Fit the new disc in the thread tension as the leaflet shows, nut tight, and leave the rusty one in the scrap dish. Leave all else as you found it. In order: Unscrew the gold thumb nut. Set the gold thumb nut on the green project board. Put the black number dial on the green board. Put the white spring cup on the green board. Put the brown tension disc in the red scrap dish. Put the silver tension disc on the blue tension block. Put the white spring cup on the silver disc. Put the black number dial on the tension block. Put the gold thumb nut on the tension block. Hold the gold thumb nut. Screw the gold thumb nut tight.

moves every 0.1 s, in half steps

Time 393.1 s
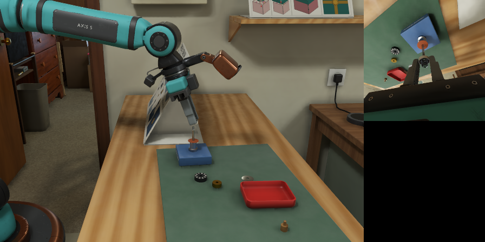C521 R509585467535594494516500599024

R476486424500510500500
R469500402500514500500
R468528394500518500500
R468554401500516500500
R475582423499514502500
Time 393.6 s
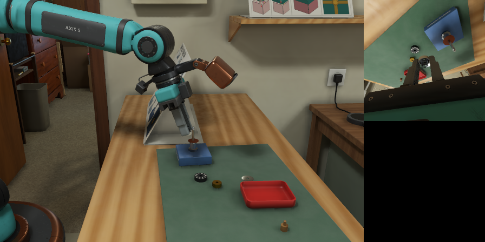C521 R503588448534594492525499597024

R481602446499510502500
R490606469
R493600486498504499500
R494576494
R496552499500502500510
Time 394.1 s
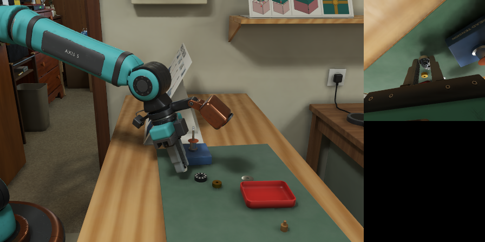C521 R501609441534594490530500595024

R497526501
hold
hold
hold
hold
R497482501
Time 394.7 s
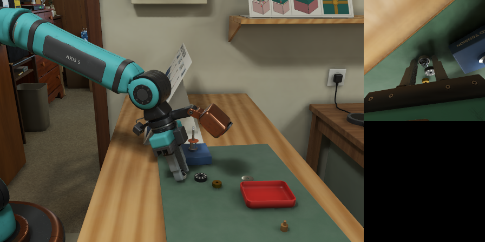C521 R501612441533594490531500595034

R499466502
R498436503498498499500
R500416507498496499500
R501398520499494497500
R503392536501492498505
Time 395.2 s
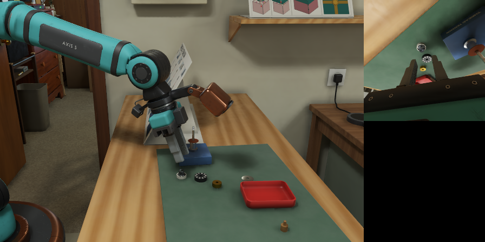C521 R501598442534593490528500596034

R506404562499488497500
R509422583499486497509
R513450603499484497500
R512474607499484497500
R511496594499488497500
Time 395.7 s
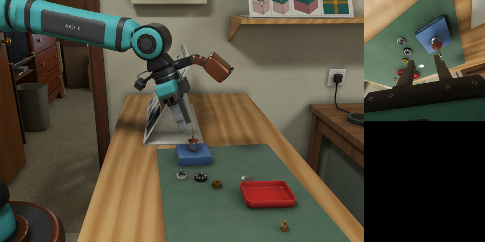C521 R504585460536593493518500598044

R509508573501492498500
R504510544
hold
hold
R497498501
hold
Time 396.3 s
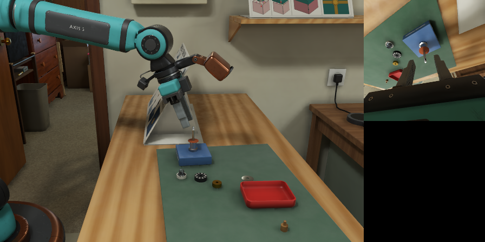C521 R505587468537593494516500599044

hold
R506516499500500500497
R513534499500500500496
R519552496
R521556497
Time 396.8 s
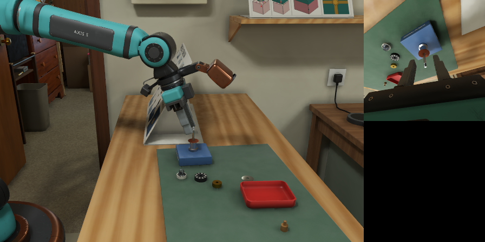C521 R507593467537593494516499599040

R517546497
R513536499
R507520500
R503508499
hold
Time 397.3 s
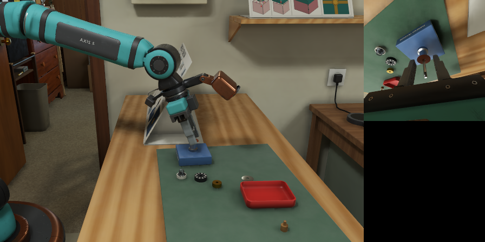C521 R510599467537593494516499599040

R498496499498500499495
hold
R497498501500500500495
hold
R497498501500500500495
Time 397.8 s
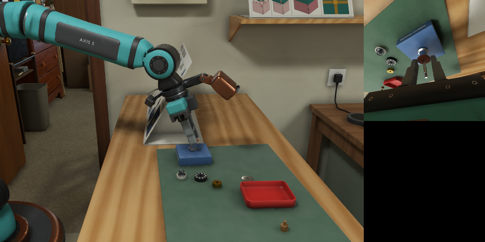C521 R509599467537593494516500599028

hold
hold
hold
R500482500500500500495
R500466500
R500452500
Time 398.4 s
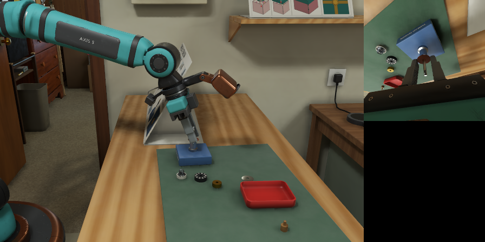C521 R510597467537593494516500599028

R497446501
R497446501
R501444496
R520454475
R540464447500502500500
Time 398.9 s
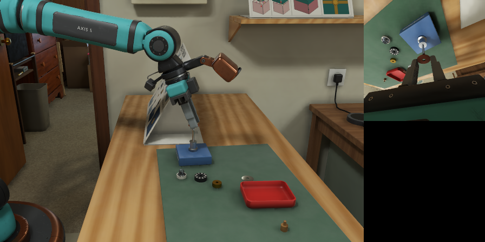C521 R510586466537593494516500599028

R564482420500506500500
R578490403500510500500
R584498393500512500500
R586500389498512499500
R586504389498512499500
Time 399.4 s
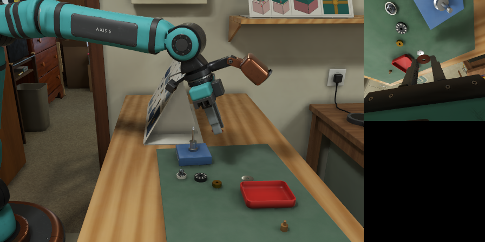C521 R526585447536593492522499598028

R585508391498512499500
R584520393498514499500
R582534396498514499500
R573556407498512499500
R561574420
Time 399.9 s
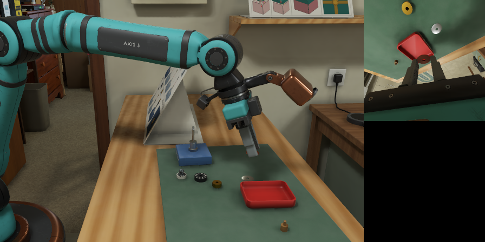C521 R544590424535593489531500595028

R541580446499506497500
R525574471
R508548488
hold
hold
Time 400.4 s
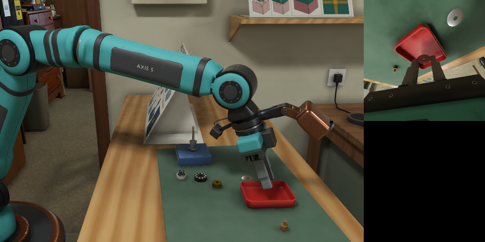C521 R550604417536593487534500594028

hold
hold
hold
hold
R499496504
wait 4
R499514502
